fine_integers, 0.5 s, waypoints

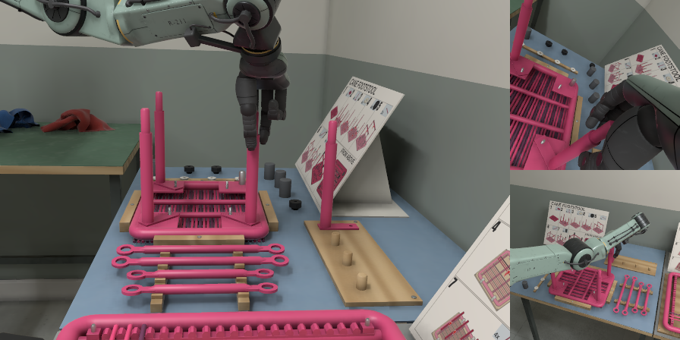R 760 -86 194, 0 2 -100, 3 100 2, 34, tips 19 30 148, 31 83 150, 8 83 150, -13 48 80. Base. Camera 912 -947 372, -16 95 -27, 98 18 3
76004,-8588,19393,-495,-31385,-360,3431,1914,2950,14820,3076,8280,15007,837,8303,15008,-1340,4850,7969,0,0,0

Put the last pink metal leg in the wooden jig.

77180,-7545,26476,-508,-31651,-138,3625,1951,2889,14836,3076,8380,15007,837,8403,15008,-1343,4840,7903,-5,0,0
